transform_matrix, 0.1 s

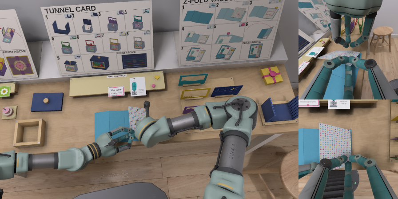R 430 -157 68, 36 -5 -93, -57 -80 -18, 6, tips 0 -11 147, 10 5 146, -10 6 146. L 418 -86 61, 31 -88 -36, -89 -40 20, 0, tips 0 9 146, 6 -2 146, -8 -4 147. Base. Camera 127 -97 1081, 38 -8 -92, -21 -98 0
right matrix: 0.740 -0.571 0.356 0.430 -0.597 -0.801 -0.045 -0.157 0.311 -0.179 -0.934 0.068; gripper: 0.006; thumb: 0.000 -0.011 0.147; index: 0.010 0.005 0.146; middle: -0.010 0.006 0.146
left matrix: 0.316 -0.895 0.315 0.418 -0.259 -0.401 -0.879 -0.086 0.913 0.197 -0.358 0.061; gripper: 0.000; thumb: 0.000 0.009 0.146; index: 0.006 -0.002 0.146; middle: -0.008 -0.004 0.147
base: 0.000 0.000 0.000

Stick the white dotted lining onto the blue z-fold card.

right matrix: 0.735 -0.568 0.371 0.428 -0.596 -0.802 -0.048 -0.150 0.325 -0.185 -0.928 0.055; gripper: 0.007; middle: -0.010 0.005 0.146
left matrix: 0.306 -0.898 0.317 0.418 -0.254 -0.398 -0.882 -0.085 0.918 0.189 -0.349 0.052; thumb: 0.000 0.007 0.144; index: 0.001 0.000 0.144; middle: -0.002 -0.001 0.144
